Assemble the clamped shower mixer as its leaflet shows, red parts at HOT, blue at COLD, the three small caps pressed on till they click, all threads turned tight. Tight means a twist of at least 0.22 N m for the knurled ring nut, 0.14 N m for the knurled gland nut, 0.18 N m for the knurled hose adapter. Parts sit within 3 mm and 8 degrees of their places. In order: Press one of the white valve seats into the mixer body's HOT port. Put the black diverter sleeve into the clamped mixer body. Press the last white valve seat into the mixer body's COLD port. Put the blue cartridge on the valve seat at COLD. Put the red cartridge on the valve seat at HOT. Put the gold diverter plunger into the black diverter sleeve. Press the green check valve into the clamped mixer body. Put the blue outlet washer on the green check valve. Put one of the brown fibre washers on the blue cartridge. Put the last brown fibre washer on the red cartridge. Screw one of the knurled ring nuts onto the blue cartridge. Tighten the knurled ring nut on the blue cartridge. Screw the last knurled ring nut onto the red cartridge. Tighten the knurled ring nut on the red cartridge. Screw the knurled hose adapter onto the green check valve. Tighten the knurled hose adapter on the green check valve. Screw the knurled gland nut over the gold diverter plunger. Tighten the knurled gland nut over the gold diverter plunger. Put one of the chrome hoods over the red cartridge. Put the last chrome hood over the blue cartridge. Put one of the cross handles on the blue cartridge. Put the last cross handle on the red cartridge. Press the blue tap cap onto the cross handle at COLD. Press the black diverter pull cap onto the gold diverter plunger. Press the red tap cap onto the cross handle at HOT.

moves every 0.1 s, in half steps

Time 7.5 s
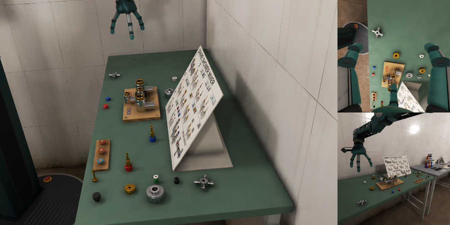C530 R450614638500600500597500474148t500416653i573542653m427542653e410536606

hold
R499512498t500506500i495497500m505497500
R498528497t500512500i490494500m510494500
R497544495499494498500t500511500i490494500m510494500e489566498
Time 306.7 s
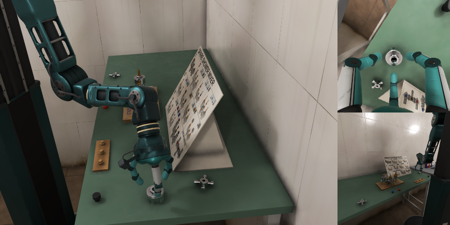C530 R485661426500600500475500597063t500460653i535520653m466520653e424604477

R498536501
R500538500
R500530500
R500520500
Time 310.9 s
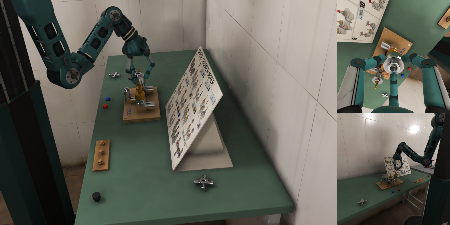C530 R466631547501600499400501493044t500470652i527515652m474515652e412606501

R496498525
R500498507501498502500
hold
hold
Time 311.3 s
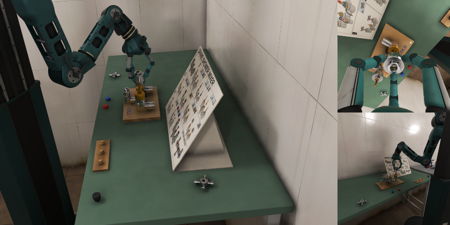C530 R466631549500600500400500491044t500470652i527515652m474515652e413606502

R500504500502500499500
R500508500
R499512498
R499514498
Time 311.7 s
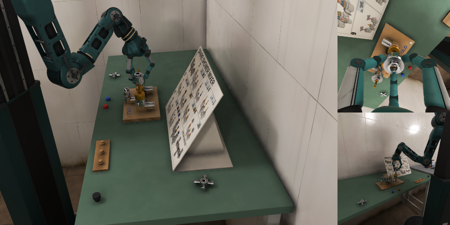C530 R466633549500600500400500491044t500470652i527515652m474515652e412606501

R500516500
R501520502
R500528500
R499536498
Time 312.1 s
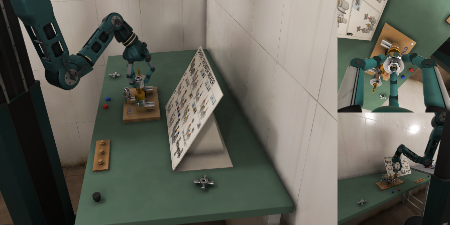C530 R466638549500600500400500491044t500470652i527515652m474515652e411607500

R499540498
R500540500
R502540499
R500538500
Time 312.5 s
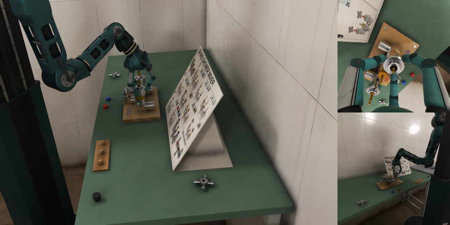C530 R466646549500600500400500491044t500470652i527515652m474515652e409607497

R500530500
R500520500
hold
R500502500
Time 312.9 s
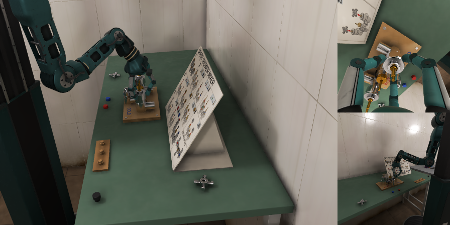C530 R466651549500600501400500491044t500470652i527515652m474515652e408607496

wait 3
Rt500507498i492495497m508495497
R500498500t500501500i499500500m501500500
Rt500499500i501500500m499500500
Rt500498500i501501500m499501500
